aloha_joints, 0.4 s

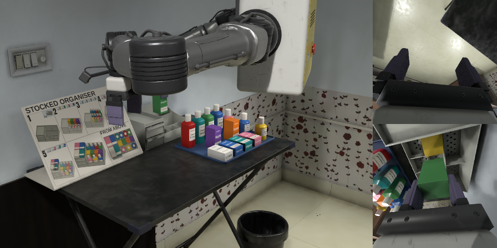R joints 79 56 -104 77 89 -67 -44, 557 -439 939, 0 0 -100, 92 -39 0, 49. L joints 98 81 -101 138 88 -87 57, 331 342 1109, 0 0 -100, 0 -100 0, 94. Torso joints 436. Base. Camera -176 1343 1467, 31 -89 -33, -95 -32 -1
[1.703, 1.411, -1.758, 2.417, 1.542, -1.518, 1.003, 1.00, 1.384, 0.971, -1.816, 1.351, 1.553, -1.163, -0.772, 0.52, 0.436, 0.000, 0.000, 0.000]

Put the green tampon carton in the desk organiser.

[1.702, 1.411, -1.758, 2.416, 1.543, -1.518, 1.002, 1.00, 1.369, 0.964, -1.816, 1.341, 1.546, -1.149, -0.772, 0.50, 0.436, 0.000, 0.000, 0.000]
